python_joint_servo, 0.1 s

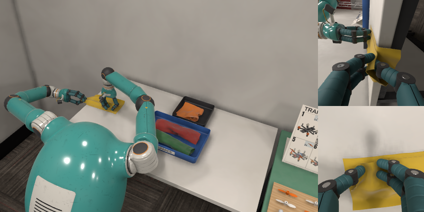R joints 126 6 -69 53 87 -94 -16, 506 187 18, 0 2 -100, 1 100 2, 19, tips 0 -19 145, 12 18 146, -12 17 146. L joints 40 84 -28 72 -2 80 67, 501 368 13, 22 -97 -7, -1 7 -100, 0, tips 0 7 146, 12 -1 147, -12 0 147. Torso joints 321. Base. Camera -632 -590 1163, 71 29 -64, 42 -91 5
right.servo_j([2.195, 0.112, -1.204, 0.928, 1.512, -1.635, -0.282])
right.gripper.move(0.019)
right.move_thumb(0.000, -0.019, 0.145)
right.move_index(0.012, 0.018, 0.146)
right.move_middle(-0.012, 0.017, 0.146)
left.servo_j([0.701, 1.462, -0.492, 1.249, -0.042, 1.404, 1.176])
left.gripper.move(0.000)
left.move_thumb(0.000, 0.007, 0.146)
left.move_index(0.012, -0.001, 0.147)
left.move_middle(-0.012, 0.000, 0.147)
torso.move(0.321)
base.move(0.000, 0.000, 0.000)

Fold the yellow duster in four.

right.servo_j([2.189, 0.122, -1.204, 0.944, 1.510, -1.635, -0.277])
right.gripper.move(0.029)
right.move_thumb(0.000, -0.025, 0.145)
right.move_index(0.012, 0.025, 0.146)
right.move_middle(-0.012, 0.020, 0.146)
left.servo_j([0.703, 1.461, -0.493, 1.248, -0.043, 1.405, 1.176])
left.move_thumb(0.000, -0.020, 0.129)
left.move_index(0.012, 0.020, 0.135)
left.move_middle(-0.012, 0.020, 0.134)
